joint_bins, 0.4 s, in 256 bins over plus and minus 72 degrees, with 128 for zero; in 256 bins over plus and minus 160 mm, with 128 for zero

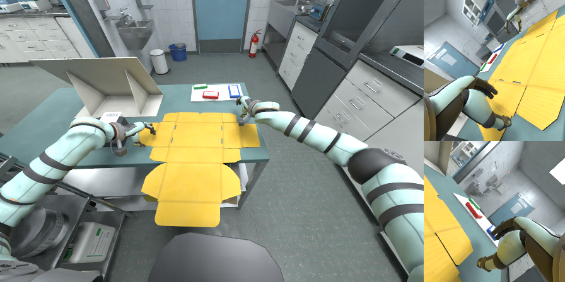R joints 69 37 -61 80 31 -45 71, 689 -57 916, 44 16 -88, 83 31 47, 51, tips 13 7 105, 18 70 106, 3 71 105. L joints 13 62 -2 122 75 -68 33, 478 310 912, 19 -9 -98, -91 35 -21, 51, tips 13 -7 105, 18 -70 106, 4 -70 105. Torso joints 226. Base. Camera 150 11 1344, 62 8 -78, 11 -99 -1

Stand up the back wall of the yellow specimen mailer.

126 126 128 125 124 130 128 107 128 133 128 128 124 128 128 126 128 126 126 127 125 127 134 118 107 128 123 128 128 132 128 128 130 128 128 128 128 128
